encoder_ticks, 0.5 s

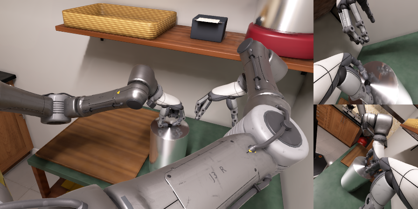R joints 80 22 -49 49 104 -92 -74, 728 -25 299, 0 0 -100, -45 89 0, 104, tips 9 -10 133, 25 113 135, 6 113 135, -12 113 131. L joints 38 31 -37 112 28 -85 35, 660 118 222, 4 1 -100, -93 36 -3, 8, tips 17 -32 122, 22 -63 123, 7 -49 68, -11 -46 60. Torso joints 892. Base. Camera 153 -344 733, 58 62 -52, 75 -66 5
2953,2295,1489,2610,3235,997,1202,104,9,-10,133,25,113,135,6,113,135,-12,113,131,2483,2396,1624,3325,2369,1081,2447,8,17,-32,122,22,-63,123,7,-49,68,-11,-46,60,892,0,0,2048

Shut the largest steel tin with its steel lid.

2894,2408,1503,2829,3234,1063,1383,103,9,-10,133,25,112,135,7,114,135,-12,114,131,2507,2412,1653,3378,2406,1017,2460,32,13,-15,125,17,-83,124,6,-47,79,-11,-44,69,892,0,0,2048
